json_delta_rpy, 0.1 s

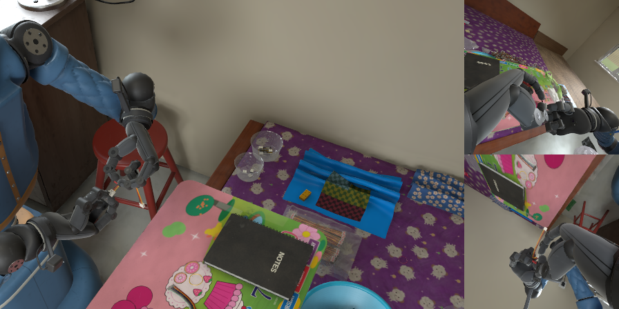R 488 37 466, 23 90 38, 7 38 -92, 0, tips 17 38 108, 25 54 109, 6 45 63, -14 43 56. L 497 52 477, -18 -90 -39, -98 12 17, 0, tips 17 -34 107, 25 -55 109, 6 -45 64, -13 -42 56. Camera 963 -453 1254, -28 64 -72, 90 43 4

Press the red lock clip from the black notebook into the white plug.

{"left": {"position": {"x": -0.5, "y": -2.8, "z": -1.1}, "rotation": {"roll": 0.3, "pitch": 2.7, "yaw": 1.1}}}
